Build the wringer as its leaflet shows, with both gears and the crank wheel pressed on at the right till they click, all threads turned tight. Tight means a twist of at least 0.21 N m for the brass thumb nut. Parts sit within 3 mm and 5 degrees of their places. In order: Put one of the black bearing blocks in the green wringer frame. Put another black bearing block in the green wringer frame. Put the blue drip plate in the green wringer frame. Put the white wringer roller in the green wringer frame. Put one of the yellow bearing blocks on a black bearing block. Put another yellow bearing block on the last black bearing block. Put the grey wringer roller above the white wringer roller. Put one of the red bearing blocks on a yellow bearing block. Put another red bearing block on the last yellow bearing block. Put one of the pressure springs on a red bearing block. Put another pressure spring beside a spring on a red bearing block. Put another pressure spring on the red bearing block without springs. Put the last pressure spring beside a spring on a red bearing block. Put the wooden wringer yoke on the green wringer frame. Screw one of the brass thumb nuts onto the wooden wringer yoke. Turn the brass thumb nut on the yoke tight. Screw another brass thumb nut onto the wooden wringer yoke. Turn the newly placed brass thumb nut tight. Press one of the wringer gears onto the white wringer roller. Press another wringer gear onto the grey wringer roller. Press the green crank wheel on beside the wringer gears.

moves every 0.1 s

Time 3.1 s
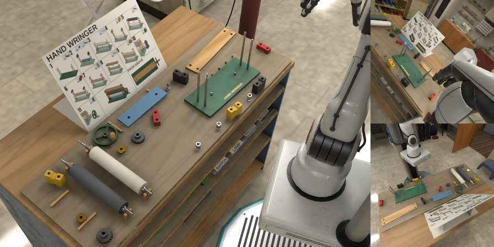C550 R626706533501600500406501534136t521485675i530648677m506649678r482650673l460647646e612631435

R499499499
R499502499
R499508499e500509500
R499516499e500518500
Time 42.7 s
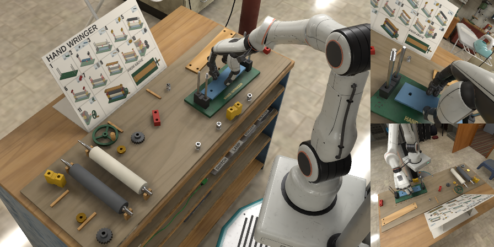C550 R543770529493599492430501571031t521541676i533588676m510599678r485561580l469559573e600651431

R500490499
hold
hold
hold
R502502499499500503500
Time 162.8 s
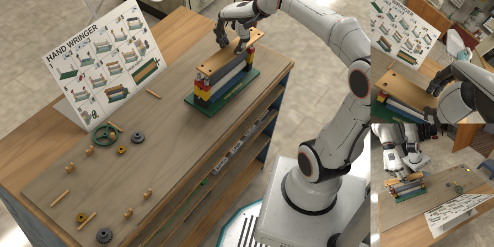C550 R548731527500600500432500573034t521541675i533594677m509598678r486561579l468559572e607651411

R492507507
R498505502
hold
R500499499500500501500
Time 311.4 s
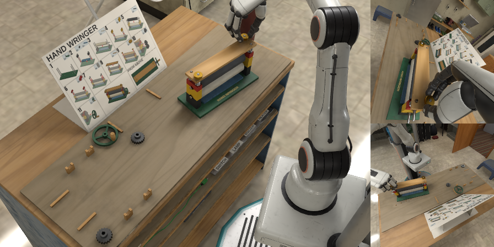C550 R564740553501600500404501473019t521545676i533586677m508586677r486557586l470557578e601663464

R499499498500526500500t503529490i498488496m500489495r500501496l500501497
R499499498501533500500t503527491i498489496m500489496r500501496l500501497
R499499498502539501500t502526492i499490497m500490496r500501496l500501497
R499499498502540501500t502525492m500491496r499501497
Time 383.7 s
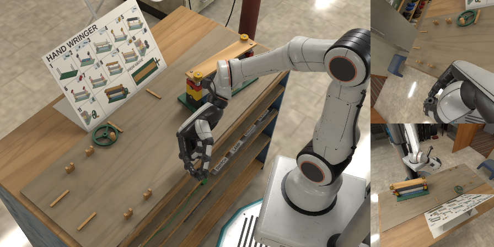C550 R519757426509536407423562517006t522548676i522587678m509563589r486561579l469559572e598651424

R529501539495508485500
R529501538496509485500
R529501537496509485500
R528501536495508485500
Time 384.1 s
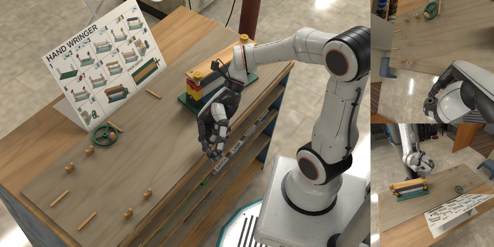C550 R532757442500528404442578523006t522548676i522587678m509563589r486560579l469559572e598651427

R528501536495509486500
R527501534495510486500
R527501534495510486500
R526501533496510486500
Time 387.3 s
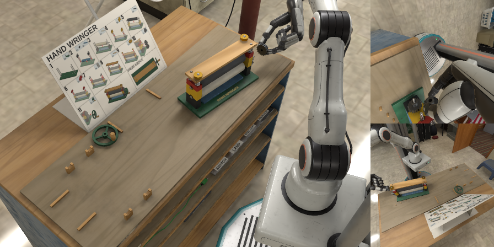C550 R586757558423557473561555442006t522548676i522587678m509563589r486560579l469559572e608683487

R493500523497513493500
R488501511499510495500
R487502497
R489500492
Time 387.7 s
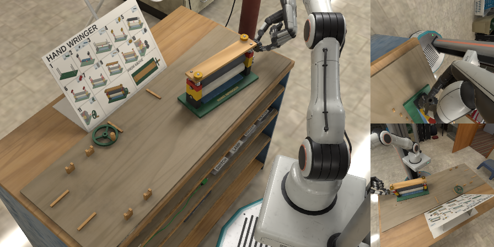C550 R581759562424562480557549435006t522548676i522587678m509563589r486561579l469559572e606686490

R495499494
hold
R500499499
hold
hold
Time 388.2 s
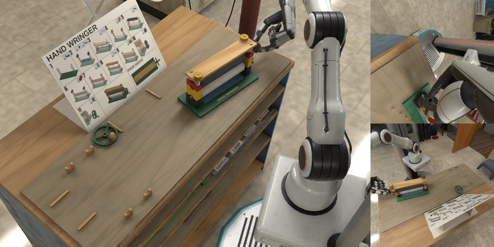C550 R581759561424562480557550435006t522548676i522587678m509563589r486561579l469559572e606685489

hold
R500499497
hold
hold
R500499499499500500500
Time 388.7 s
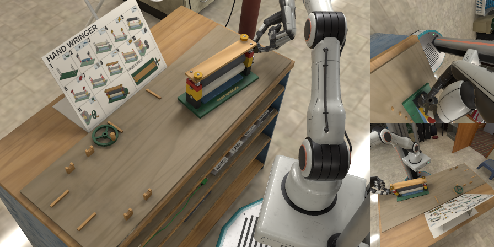C550 R581759561424562480557550435006t522548676i522587678m509563589r486561579l469559572e605684489

hold
hold
R497499497501499500500
R494500494501498499500
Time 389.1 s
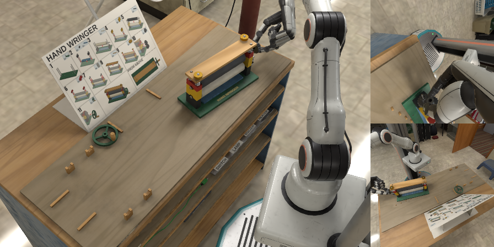C550 R580759561424562480557550435006t522548676i522587678m509563589r486561579l469559572e605685489

R493499493
R494499494
R496499496
hold
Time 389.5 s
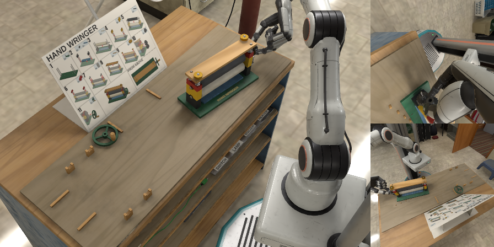C550 R578759558425562479559549436006t522548676i522587678m509563589r486561579l469559572e604682487

hold
hold
R496499495t500514496i502484495m500501500
R492499491t501516495i503482494
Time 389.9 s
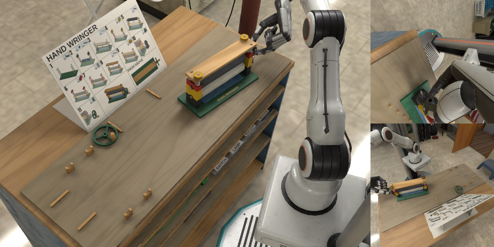C550 R576759557425562479559549436006t522548676i522587678m509564589r486561579l469559572e604682487

R491498490t501517495
R492498492i503481494
R493499493
R493499493
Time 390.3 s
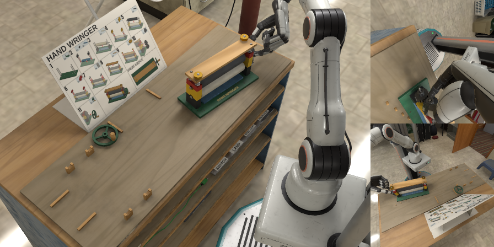C550 R574759555425563480559550436006t524548676i523586678m509564589r486561579l469559572e602679484

R493499494
hold
hold
R497500498
R500500501
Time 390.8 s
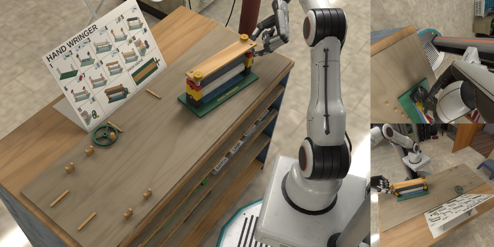C550 R574759555425563479559549436006t525548676i523586678m509564589r486561579l469559572e602679484

R503500504
R505500505
R506499504
hold
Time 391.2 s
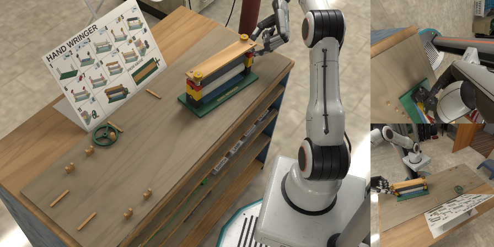C550 R574759556425562479559549436005t522549676i522587679m509564589r486561579l469559572e603681486

hold
R503498500i503481494
R502497500t501510497i502487496m500500503r500499502l501499502
R502497500501499500500t501499499i501498498m499498510r500497509l501498505
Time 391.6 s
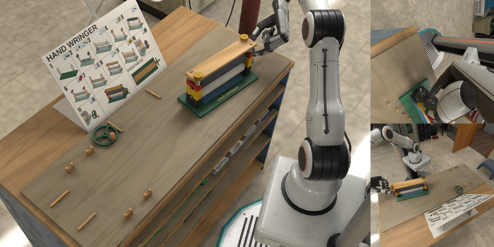C550 R574759556425562479559549436005t521549676i522588679m510564590r486560581l469558573e603681486

R503495500t500491500i499505499m500496512r500498508l501497510
R505486501505496498500t500489501i499506500m499499512r500499506l501498506
R504476502509491496500t500494501i499504500r500500503l500499503
R499471499510488495500t500494501i500505500m500502505r500500503l500500503
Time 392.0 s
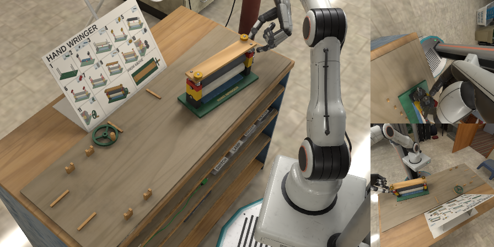C550 R576752557429567478566552446016t521540677i521593678m509562603r486558589l469556580e602678483

R495469494509486495500t500491500i500509500r500500503
R489469485507484495500t500485500i500514500m500500502r500500503
R483471478504483496500t500483500i500516500r500500503l501500502
R478472474503482497500t495478500i500517500r500499502
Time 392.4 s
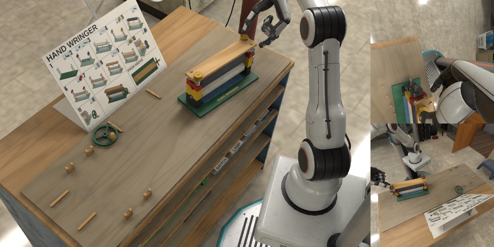C550 R573741552438573470578552466036t523528677i522607678m509562606r486558592l469556584e597670475

R478471473503481497500t498480500i500517500r500499502
R478471473502482497500t500487500
R479473475502482497500t500495500
R478476475502482497500t500499500
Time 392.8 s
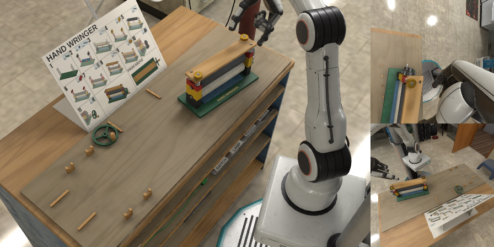C550 R564729540452577459587549492063t521508677i522624678m509562606r486557594l470555585e592664464

R477479475502482497500
R476481476501482497500
R475483477501482497500
R474486478502482497500
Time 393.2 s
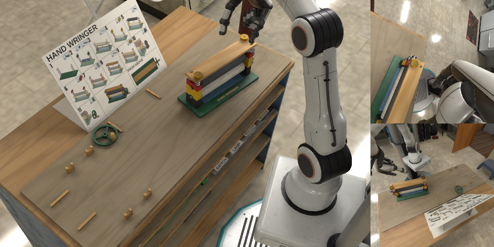C550 R552720529471581450588544521063t521508677i522624678m509562606r486557594l470555585e587661457

R474488478502482497500
R473490478502483497500
R473492479502483497500
R472493480502482498500
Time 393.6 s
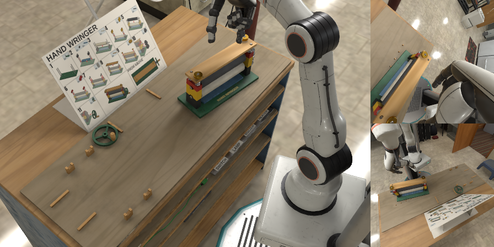C550 R543716521488584447582538542063t521508677i522624678m509562606r486557594l470555585e583659451

R471495480502482498500
R470497480502483497500
R471499481502483497500
R471499481502483498500
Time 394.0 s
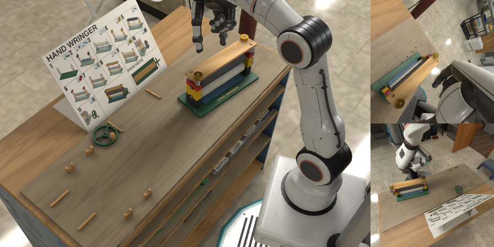C550 R529715512509586450567532567063t521508677i522624678m509562606r486557594l470555585e577659446

R471499480502483498500
R471499480502482498500
R471499480502482498500
R471499480502483498500
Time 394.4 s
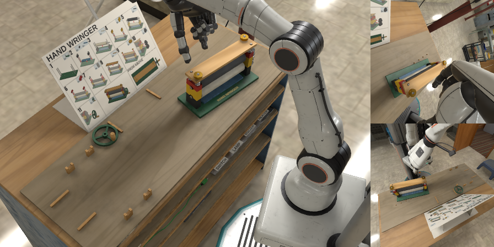C550 R518715505525586456549528582063t521508677i522624678m509562606r486557594l470555585e572660442

R471499480502483498500
R471500480502483497500
R472500480502483498500
R472501480502483498500
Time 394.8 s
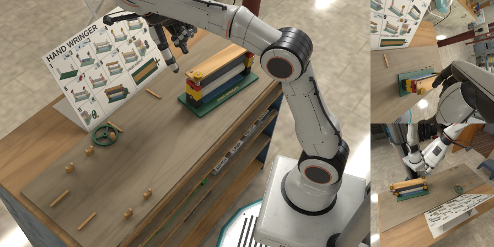C550 R503715496541586469524522595063t521508677i522624678m509562606r486557594l470555585e566661438

R472501480502483498500
R471504480502482498500
R471505481502482498500
R471508481502483498500
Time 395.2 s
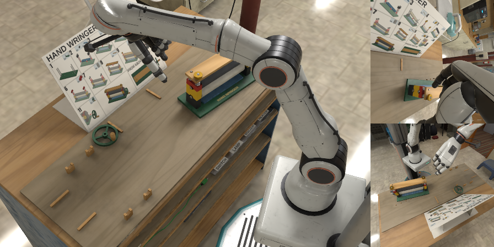C550 R490717488552584485498519598063t521508677i522624678m509562606r486557594l470555585e561663434

R471511482502483498500
R471514483502483498500
R470518484503484498500
R470522484503484498500
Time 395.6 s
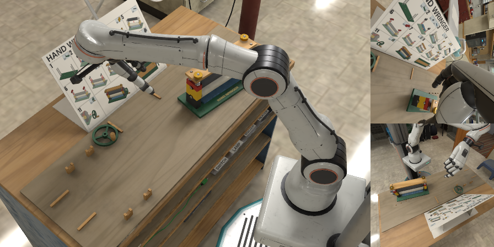C550 R477724482559581503473516595063t521508677i522624678m509562606r486557594l470555585e554667429

R469526485503483498500
R469529487503483498500
R468534488502484498500
R469535489503485499500
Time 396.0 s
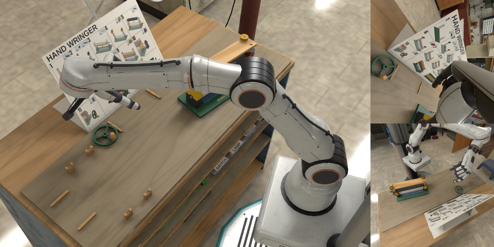C550 R464736478560577519453515587063t521508677i522624678m509562606r486557594l470555585e547672426

R469536489503484499500
R469536489503484499500
R470536490503484499500
R469536489503484499500
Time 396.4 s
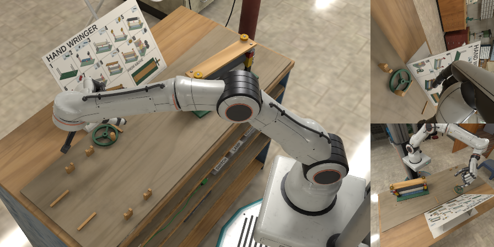C550 R447754473556572540432513572063t521508677i522624678m509562606r486557594l470555585e539679422

R471534490502485499500
R476528492502487499500
R483521495502490500500
R492510499500495501500
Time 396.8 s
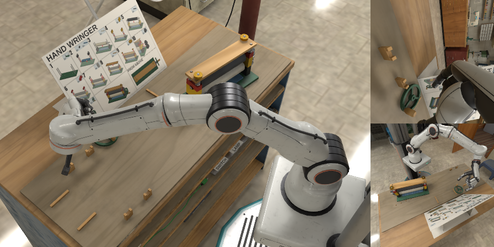C550 R437765470551569552421514560063t521508677i522624678m509562606r486557594l470556585e533686419

R498502501
hold
R501499501500500501500
R502499501
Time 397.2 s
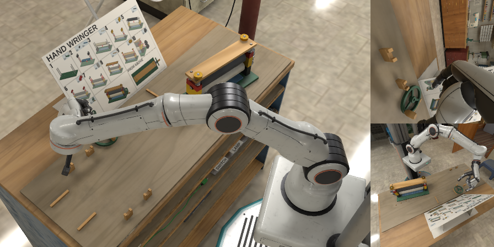C550 R437765470550569551421513560063t521508677i522624678m509562606r486557594l470556585e533686419

R502500502
R505507504
R508516507
R509520507500501500500
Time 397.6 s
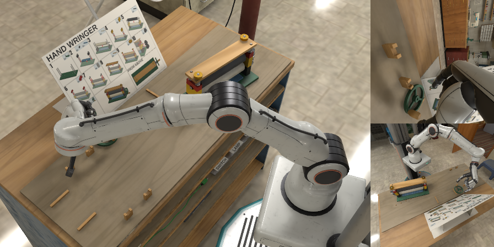C550 R439770472551569551421513560063t521508677i522624678m509562606r486557594l470556585e533686420

R508519506
R505516504
R503512503500500501500
R502511501
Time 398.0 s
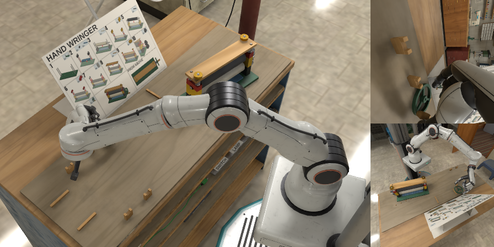C550 R440777473551570551421513560063t521508677i522624678m509562606r486557594l470556585e533687420

R502510500
R501506500
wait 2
Rt500502500i500498500
Rt500505500i500496500
Ri500495500
Rt500504500i500495500
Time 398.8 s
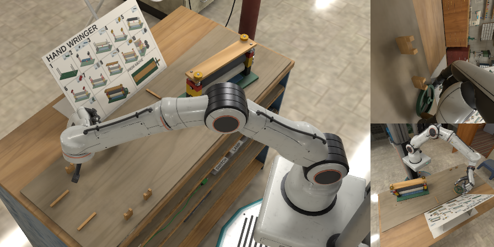C550 R440779473550570551421513560060t521511677i521622678m509562606r486557594l470556585e532687420

Ri500496500m500500499r500500499
Rt501510500i501490500m500500496r500501496l500501497
Rt501517499i502483499m500499495r500500496l501500496
Rt501517499i502482499m500500495r500500496l501501496
Rt500517499i501479499m500500495r500500496l501501496
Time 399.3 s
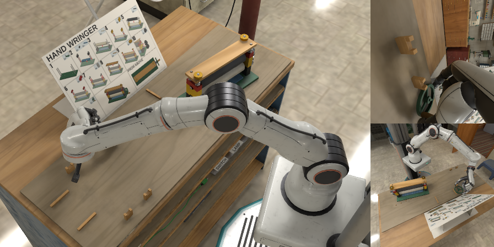C550 R440779473550570551421513560056t522514677i522621678m509562600r486557589l470556580e532687420

Rm500500495r500500496
Rm500500496r500501496l500501497
Rt501517499i501480499m500500496r499501496l500501497
Ri502480499m500500496r499501496l500501497
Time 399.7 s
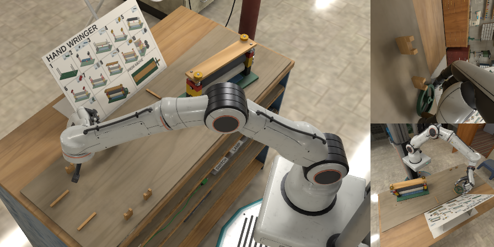C550 R440780473550570551421513560056t521514677i521621678m509562595r486558584l470558576e532687420

Rm500500496r499501496l500501497
Rm500501496r500501497l500501497
R502498500
R502493500m500502498r500502498l500501498
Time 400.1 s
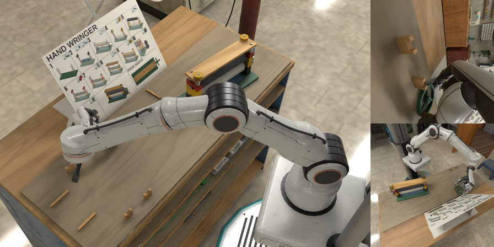C550 R440779473550570551421513560057t521514677i522621678m509563590r486559581l469559573e532687420

R502485500
R503472501
R506463504499501501500
R518462513495501504500
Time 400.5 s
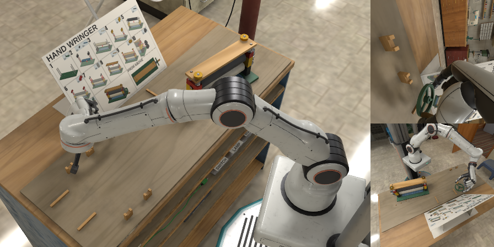C550 R442767474549571550421512560057t521514677i522621678m509564589r486560580l469560572e536683421

R531467521492501506500
R540471526491502508500
R542474528491502509500
R542476528490502509500
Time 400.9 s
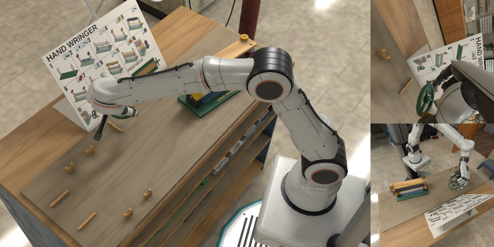C550 R459756485540583539421510560057t521514677i522621678m509564589r486560580l469560572e556665426

R542476528490502508500
R542476528491502508500
R543476528491502509500
R543476529490502509500
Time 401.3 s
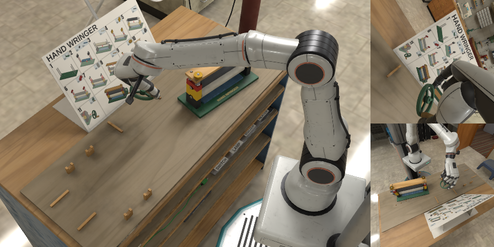C550 R477746496529592526421508560057t521514677i522621678m509564589r486560580l469560572e578655428

R542476529490502508500
R542476528491502508500t502517499r499501499
R542476528491502508500
R543476528491502508500
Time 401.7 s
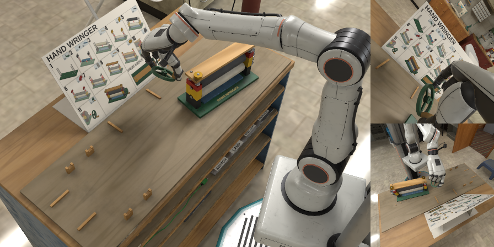C550 R495737508517598511421506561057t522513677i522621678m509564589r485561579l469560572e594651425

R543477528490502508500
R543477528490502508500
R542477529491502508500
R542478528491502508500
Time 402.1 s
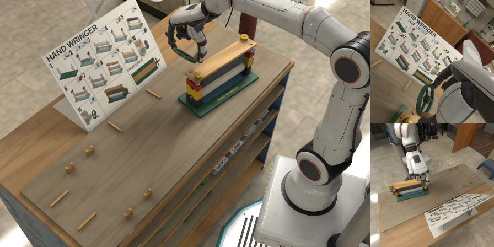C550 R513727519503600497422504562057t522513677i522621678m509564589r485561579l469560572e601651422

R542478528490502508500
R542478528490502508500
R543479529490502508500
R542480528490501508500
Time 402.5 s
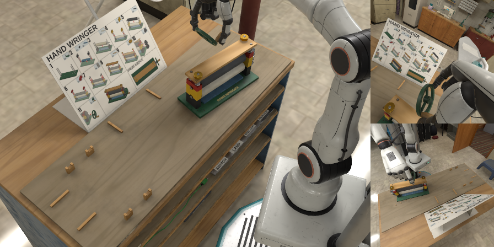C550 R532718531489598483423502564057t522513677i522621678m509564589r485561579l469560572e601651426

R543479528490501507500
R542481528490502507500
R542484528490502508500
R544492529489501508500
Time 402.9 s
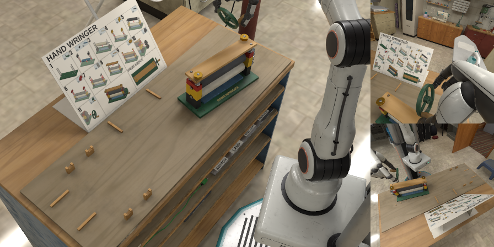C550 R548710541477593472424501565057t522513677i522621678m509564589r485561579l469560572e602653438

R545501529489501508500
R542516528489501508500
R537529524490501507500
R529540519492501505500
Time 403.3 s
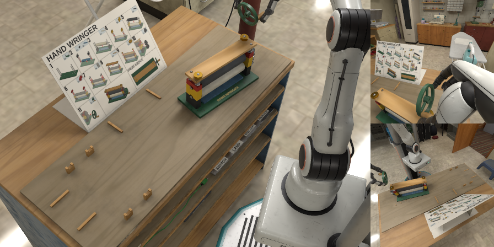C550 R567717553463583459425500567057t522513677i522621678m509564589r485561579l469560572e607659457

R522546514494501504500
R519549512495501504500
R518550511495501503500
R517550510496500503500
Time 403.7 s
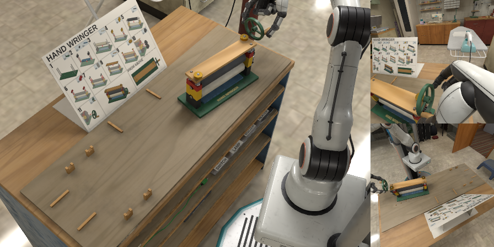C550 R576738559458577453426501567057t522513677i522621678m509564589r485561579l469560572e612666469

R516549510497500503500
R517550510497501503500
R516548509497501503500
R511540506497501502500
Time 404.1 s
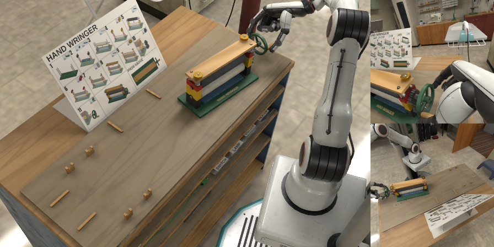C550 R582757562454573449426500567057t522513677i522621678m509564589r485561579l469560572e617677481

R506533502498501501500
R500523498
R496518495
R496509496
